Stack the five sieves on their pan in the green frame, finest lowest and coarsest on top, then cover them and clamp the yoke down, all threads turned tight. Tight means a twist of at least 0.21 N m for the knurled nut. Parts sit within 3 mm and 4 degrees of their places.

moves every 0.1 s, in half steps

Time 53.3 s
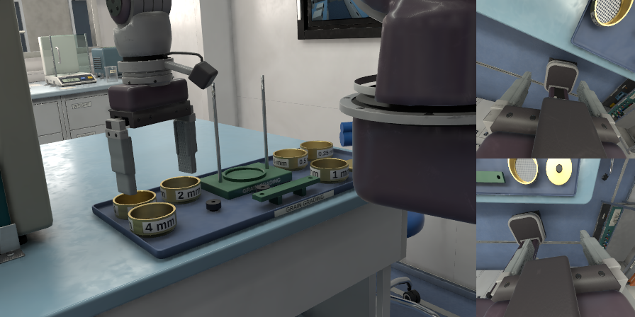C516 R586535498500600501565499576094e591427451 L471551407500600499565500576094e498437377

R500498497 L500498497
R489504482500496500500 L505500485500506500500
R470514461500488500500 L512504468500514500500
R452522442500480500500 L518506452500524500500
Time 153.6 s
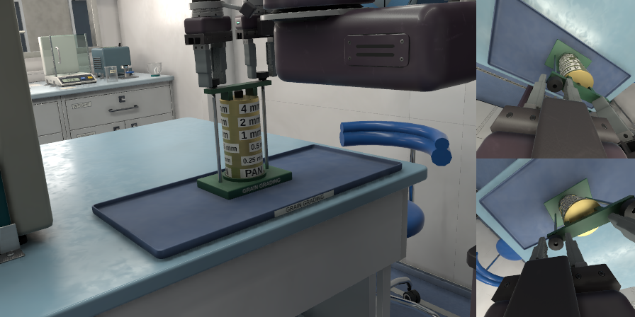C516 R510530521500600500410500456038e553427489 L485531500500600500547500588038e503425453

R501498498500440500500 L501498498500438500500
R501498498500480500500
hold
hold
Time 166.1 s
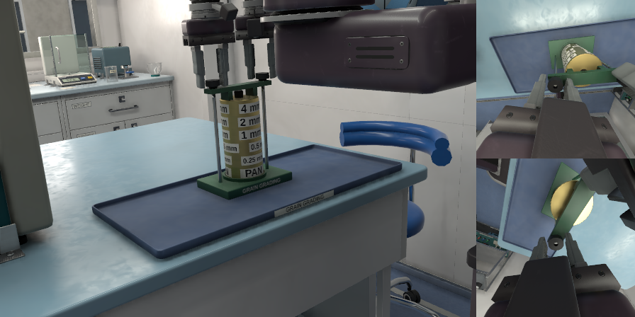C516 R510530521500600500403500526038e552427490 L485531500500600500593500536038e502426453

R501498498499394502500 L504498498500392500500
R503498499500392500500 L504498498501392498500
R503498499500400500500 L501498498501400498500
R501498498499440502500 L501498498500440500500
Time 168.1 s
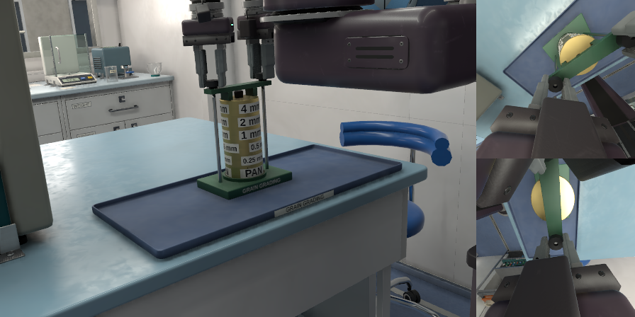C516 R510530521499600500437499577029e552426490 L485531500501600500597499475029e503426453

R502498497500564500500 L501498498501564503500
R502498497500564500500 L500498500501564503500
R502498497500566500500 L500498500501566503500
R502498497501566498500 L500498500501566503500
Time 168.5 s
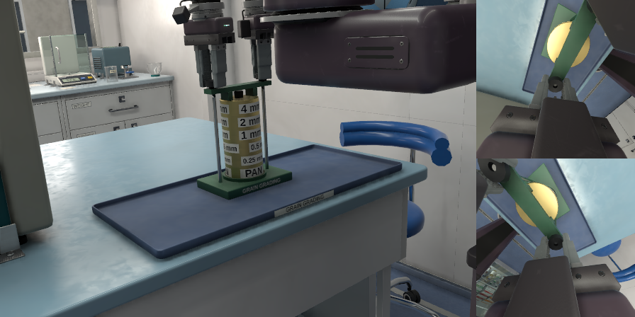C516 R510530521499600500481500598029e552427490 L485531500500600500573499431029e503426453

R502498497501562498500 L500498500502562501500
R502498497500546500500 L500498500502546501500
R502498497500530500500 L500498500502530501500
R502498497500522500500 L500498500502522501500
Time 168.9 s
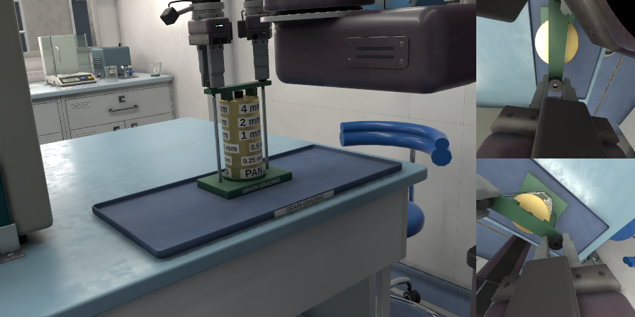C516 R510530521500600500511500599029e552427490 L485531500501600499549499413029e503426453

R502498497500522500500 L500498500502522501500
R502498497500522500500 L500498500502522501500
R502498497500522500500 L500498500502522501500
R502498497500522500500 L500498500502520501500
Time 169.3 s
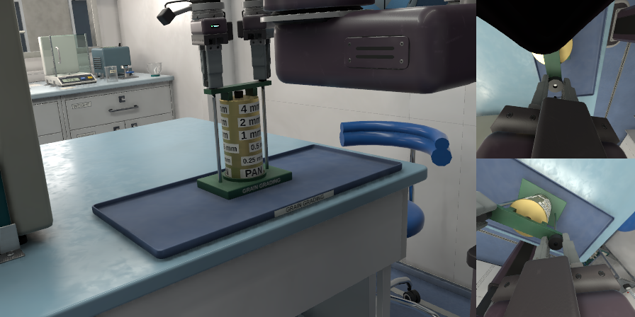C516 R510530521500600500527500596029e552427490 L485531500501600499534499406029e503426453

R502498497500522500500 L500498500502520501500
R502498497500522500500 L500498500502522501500
R502498497500522500500 L500498500502522501500
R502498497500522500500 L500498500502522501500
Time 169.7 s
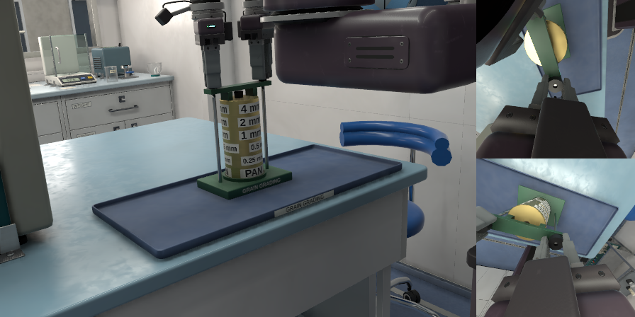C516 R510530521499600500544500590029e552427490 L485531500501600499517499401029e503426453

R502498497500524500500 L500498500502522501500
R502498497500524500500 L500498500502522501500
R502498497500522500500 L500498500502522501500
R502498497500522500500 L500498500502522501500
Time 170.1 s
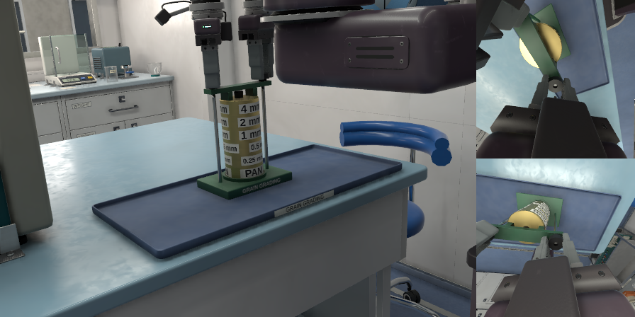C516 R510530521499600500558500581029e552427490 L485531500501600499500499400029e503426453

R502498497500522500500 L500498500502520501500
R502498497500522500500 L500498500502520501500
R502498497500522500500 L500498500502522501500
R502498497500522500500 L500498500502522501500
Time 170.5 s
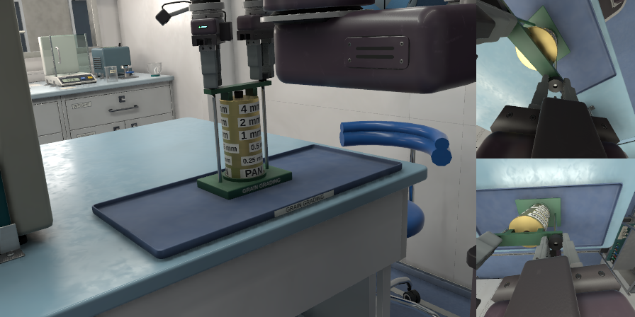C516 R510530521499600500571500571029e552426490 L485531500501600499484499401029e503426453

R502498497500522500500 L500498500502522501500
R502498497498522499500 L500498500502522501500
R502498497498524499500 L500498500502522501500
R502498497500524500500 L500498500502522501500
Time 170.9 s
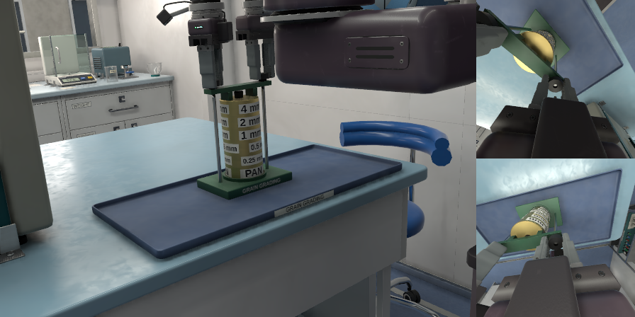C516 R510530521500600500580500559029e552427490 L485532500501600499470499405029e503426453

R502498497500522500500 L500498500502522501500
R502498497500522500500 L500498500502522501500
R502498497500524500500 L500498500502522501500
R502498497500524500500 L500498500502522501500
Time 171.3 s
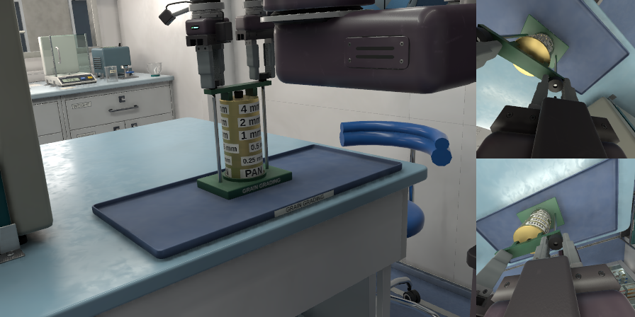C516 R510530521499600500590500543029e552426490 L485532500500600499452499412029e503426453

R502498497500522500500 L500498500502522501500
R502498497500522500500 L500498500502522501500
R501498498500522500500 L500498500502520501500
R500498500500514500500 L500498500502514501500
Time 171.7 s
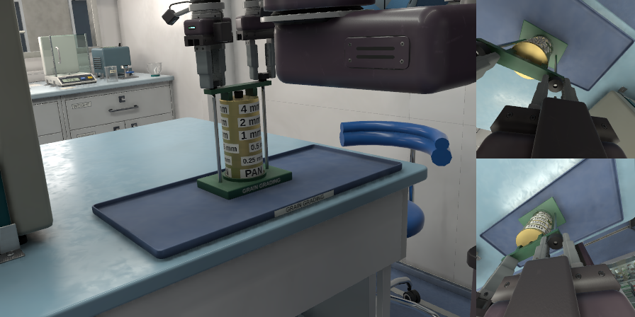C516 R510530521499600500595501531029e552426490 L485532500500600499441500419029e503426453

R500498500
hold
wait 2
R500498500500460500510 L500498500502458501510
R500498500500418500509 L500498500502416501509
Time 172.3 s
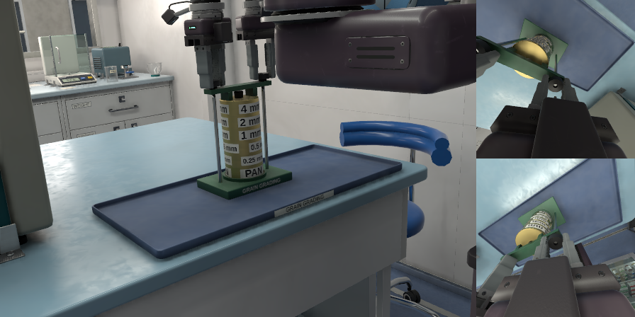C516 R510530521500600500592500540030e552427490 L485531500500600500450500413039e503426453

R501498498500402500500 L503500499501404498500
R502500497500402500500 L504498498501404498500
R502498497500402500500 L502498497500402500500
R502498497500402500500 L501498498500402500500
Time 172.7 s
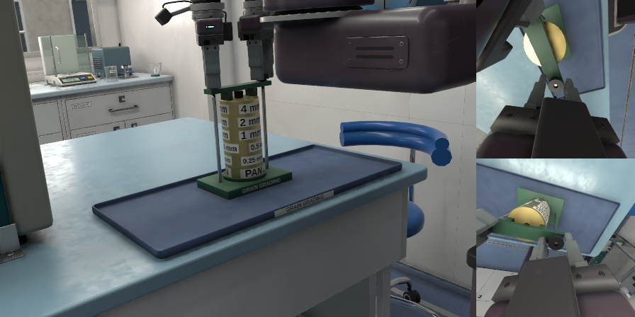C516 R510530521500600500548500588038e552427490 L485532500500600500513500401038e503426453

R501498498500402500500 L501498498501402498500
R501498498500402500500 L501498498501404498500
R501498498500404500500 L501498498498404499500
R503498499500404500500 L501498498498402499500
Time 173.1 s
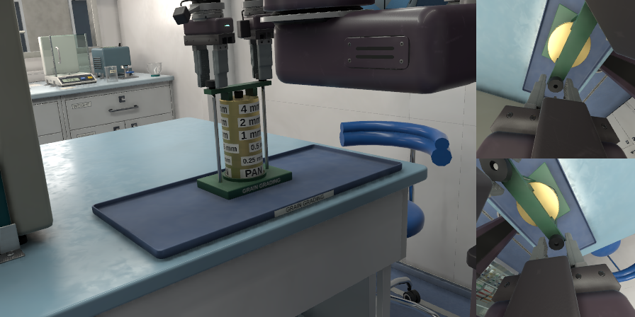C516 R510530521500600500465500594038e552426490 L485532500500600500583500444038e503426453

R503498499499402502500 L501498498501402498500
R501498498499408502500 L502500497501410498500
R501498498500444500500 L502498497500444500500
L501498498
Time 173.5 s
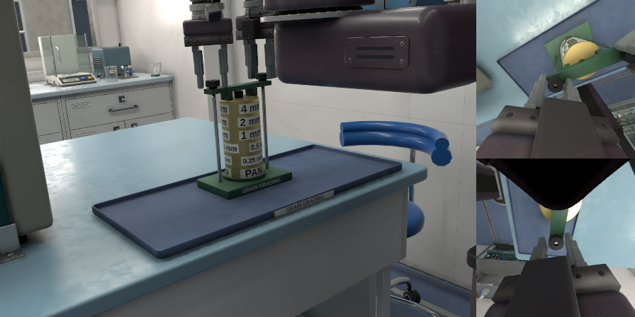C516 R510530521500600500417500556038e552426490 L485532500500600500600500503038e503426453

hold
hold
R501500498500528500480 L501498498500528500480
R501500498500556500500 L501498498500556500500
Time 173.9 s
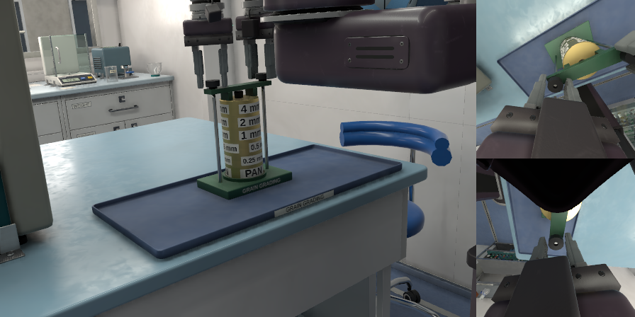C516 R510530521500600500422500562028e552427490 L485532500500600500600500495034e503426453

R502498497500564500500 L501498498500564500500
R502498497500566500500 L501498498500566500500
R502498497501566498500 L501498498502566501500
R502498497501564498500 L499498497501562503500
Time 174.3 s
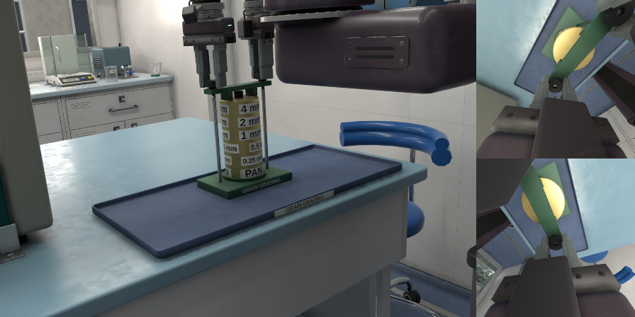C516 R510530521500600500455500589027e552426490 L485532500501600500588499453027e503426453

R502498497500550500500 L499498497501548503500
R501498498500476500500 L501498498500476500500
hold
hold
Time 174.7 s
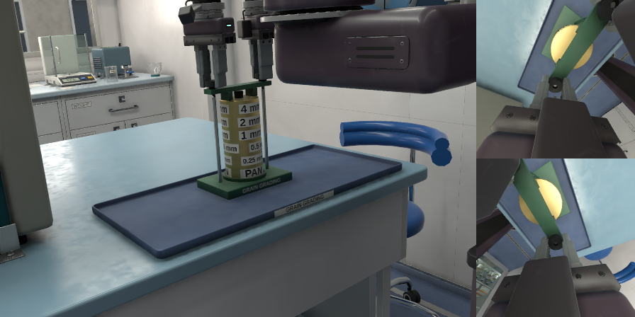C516 R510530521500600500461500592028e552427490 L485532500500600500585500447027e503426453

hold
hold
L501498498500518500500
L500498496500536500500
L500500496500542500500
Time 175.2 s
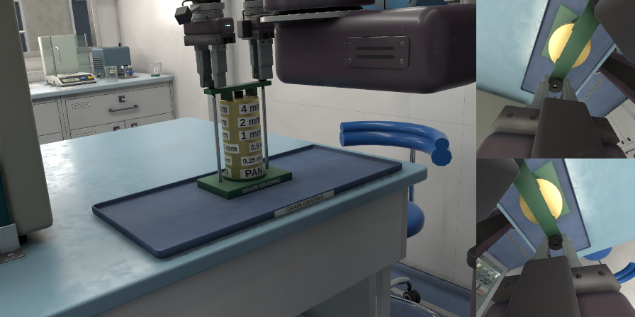C516 R510530521500600500461500592027e552427490 L485532500500600500580500440027e503426453

L499500497500540500500
L499500497500532500500
L499500497500522500500
L499500497500518500500
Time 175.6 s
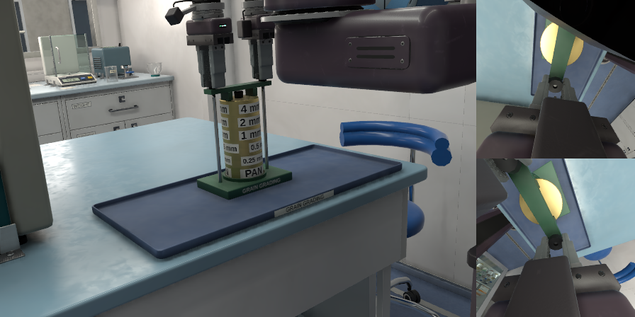C516 R510530521500600500461500592027e552427490 L485532500501600500561499421027e502426453

L499500497502516501500
L499500497502516501500
L499500497500516500500
L499500497500516500500
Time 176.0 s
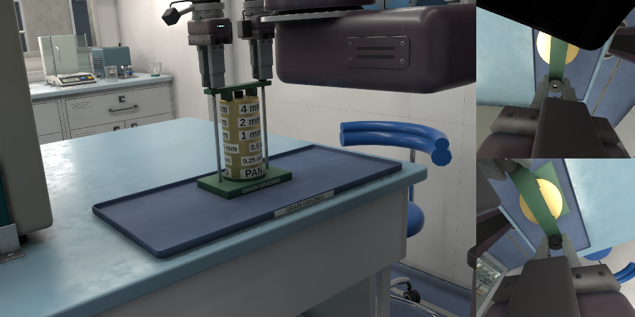C516 R510530521500600500461500592027e552427490 L485532500501600500554500416027e502426453

L499500497500516500500
L499500497500516500500
L499500497500518500500
L499500497502518501500
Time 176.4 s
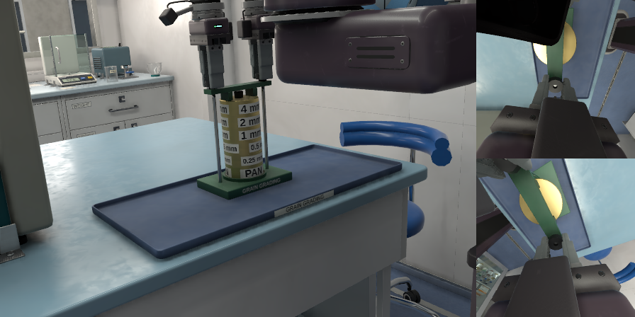C516 R510530521500600500461500592027e552427490 L485532500501600500543499410027e502426453

L501498498500500500500
hold
hold
hold
hold
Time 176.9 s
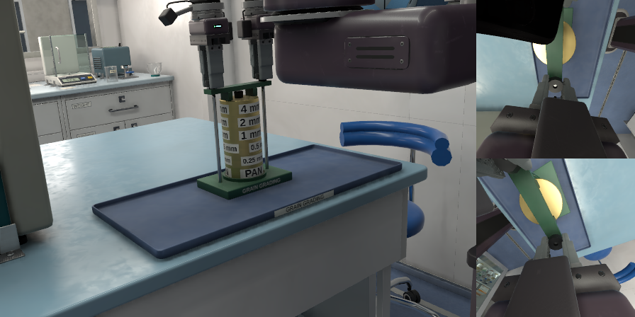C516 R510530521500600500461500592027e552427490 L485532500501600500543499410027e502426453

R501498498500500500523 L501498498502500501523
R501494498 L501494498501500503500
R501470498 L499470497
R507448499 L498446492
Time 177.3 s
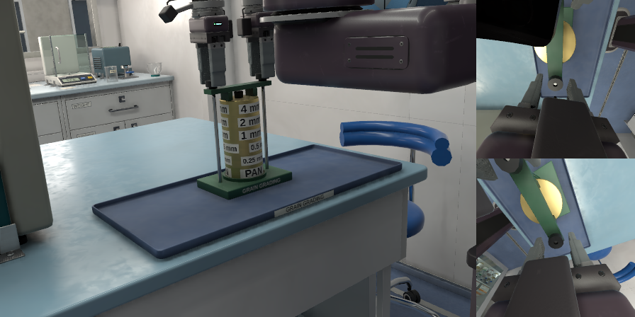C516 R510528522500600500461500592050e552425490 L485529500500600500543500410050e503424452

R531442502 L490444469
R558450507 L478452446
R578466512 L468466427
R590478516 L460480416
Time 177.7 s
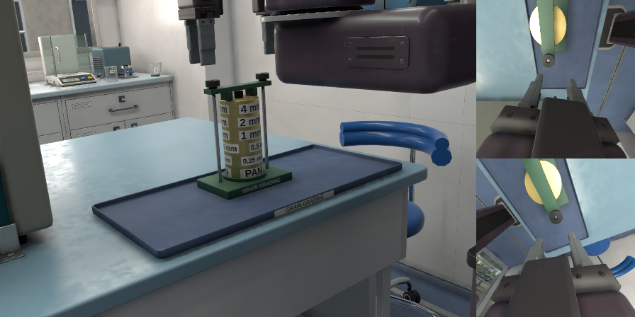C516 R521517523499600500461499592050e562416487 L480519490500600501543501410050e503416442

R591484517 L459486415
R588488515 L460486420
R572490511 L468488434
R553492507 L479492451
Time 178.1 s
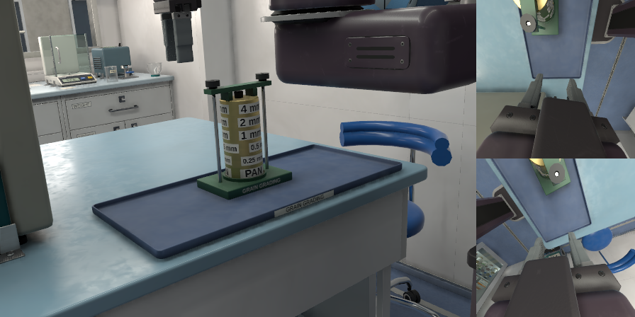C516 R539515527499600500461499592050e573411487 L472516473500600501543501410050e500410431

R529494505 L489496471
R511498501
hold
hold
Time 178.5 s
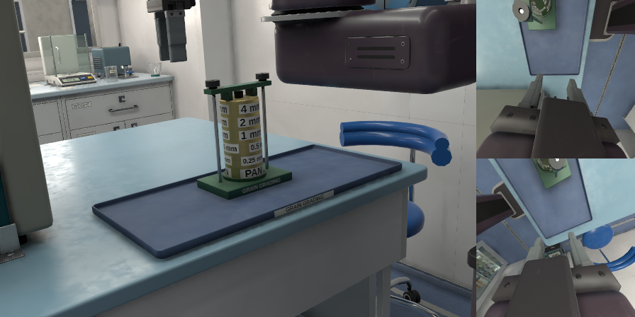C516 R543514528500600500461500592050e575411487 L470515470500600500543500410050e500410429

hold
hold
hold
R503498499 L504498498
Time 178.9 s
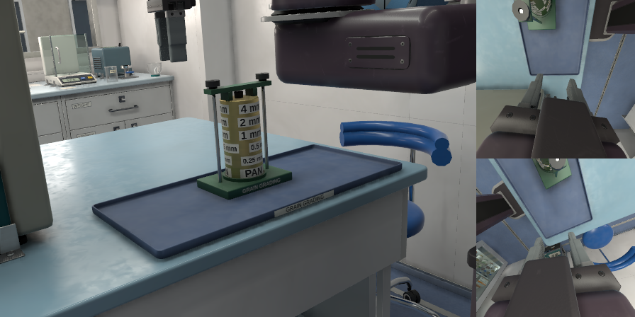C516 R543514528500600500461500592050e575411486 L471515470500600500543500410050e500410429

hold
hold
hold
hold
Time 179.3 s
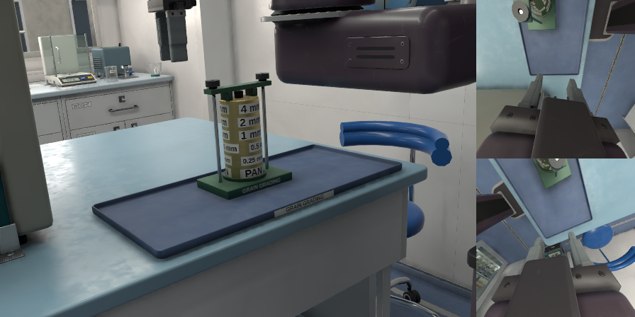C516 R543514528500600500461500592050e575411487 L471515470500600500543500410050e500409429

hold
hold
hold
hold
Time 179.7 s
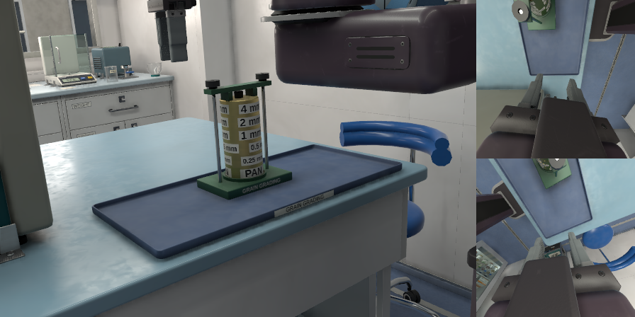C516 R543514528500600500461500592050e575411486 L471515470500600500543500410050e500409429

done
